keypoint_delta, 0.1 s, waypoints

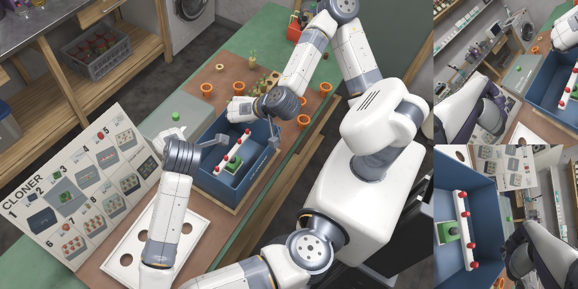R 62 819 665, -1 86 51, -100 -1 1, 0, tips 21 44 80, 18 48 124, 6 44 75, -10 40 66, -23 38 59. L -107 755 490, -2 99 11, 39 11 -91, 0, tips 21 -44 80, 17 -47 124, 6 -43 75, -10 -40 66, -22 -38 60. Base. Camera 1022, 0 82 57, 100 1 0

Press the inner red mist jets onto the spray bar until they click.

R501500516474520461475517455t501500500i500500500m500500501r500500500l500500500 L560545530498499516507496519t501500501i500498500m500500500r500500500l500500501
